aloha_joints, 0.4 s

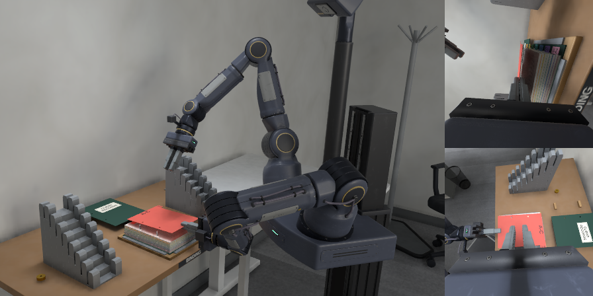R joints 4 9 -18 119 34 31 89, 447 -265 265, 47 37 -80, 62 -78 0, 14. L joints 5 97 22 109 139 72 -139, 410 -165 83, 62 -78 -6, -4 4 -100, 0. Torso joints 576. Base. Camera 718 1175 746, -29 -92 -27, -95 29 4
[0.091, 1.701, 0.391, 1.897, 2.433, 1.262, -2.425, 0.00, 0.076, 0.164, -0.307, 2.079, 0.594, 0.543, 1.555, 0.13, 0.576, 0.000, 0.000, 0.000]

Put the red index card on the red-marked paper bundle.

[0.105, 1.684, 0.384, 1.887, 2.426, 1.247, -2.404, 0.00, 0.076, 0.164, -0.307, 2.079, 0.594, 0.544, 1.555, 0.13, 0.576, 0.000, 0.000, 0.000]
